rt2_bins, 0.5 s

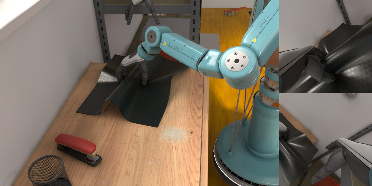R 566 41 961, 0 0 -100, 100 0 0, 96, tips 15 -12 123, 21 106 124, 4 106 125. L 570 247 817, 1 0 -100, -99 11 -1, 60, tips 15 -11 125, 21 -83 125, 4 -89 125. Camera 333 1090 1411, 20 -78 -60, -98 -20 -8

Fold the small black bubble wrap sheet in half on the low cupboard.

0 128 128 128 128 128 128 0 128 128 128 128 128 128 128 128 128 128 128 129 128 128 128 102 128 128 128 128 128 128 128 128 128
